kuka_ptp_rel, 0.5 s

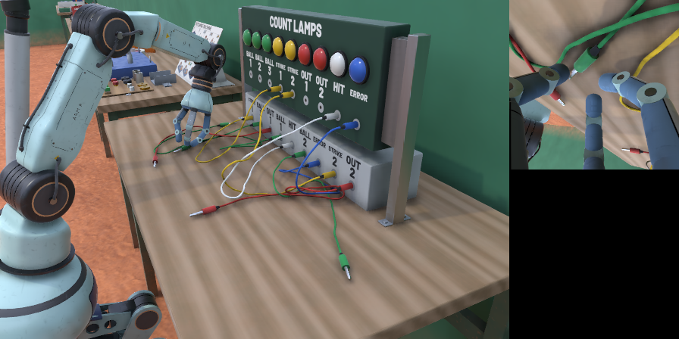R joints -28 16 86 -5 92 87, 379 183 35, -39 -20 -90, 54 -84 -5, 28, tips 0 -36 147, 12 7 147, -14 8 147. Torso joints 18. Base. Camera 113 -923 473, 35 83 -43, 91 -41 -3

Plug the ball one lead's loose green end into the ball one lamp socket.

PTP_REL {A1 -3.54, A2 -1.78, A3 6.38, A4 -6.78, A5 -3.17, A6 14.48}
GRIP(28.3)
